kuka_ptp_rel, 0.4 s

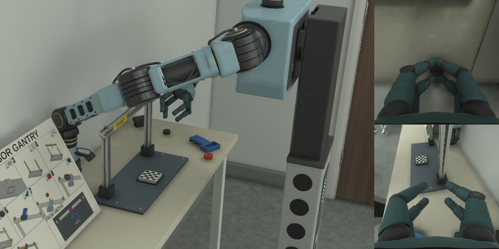R joints 5 57 -35 110 100 -46 20, 393 -120 128, 14 81 -57, 98 -18 0, 32, tips 19 -24 131, 19 24 131, -19 24 131, -19 -24 131. L joints 68 29 -104 48 -90 56 111, 570 280 16, 5 0 -100, 0 100 0, 0, tips 20 2 130, 19 -5 130, -19 -6 130, -19 6 130. Torso joints 754. Base. Camera -283 1666 924, 30 -87 -40, -94 -34 4

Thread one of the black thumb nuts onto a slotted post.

R: GRIP(32.1)
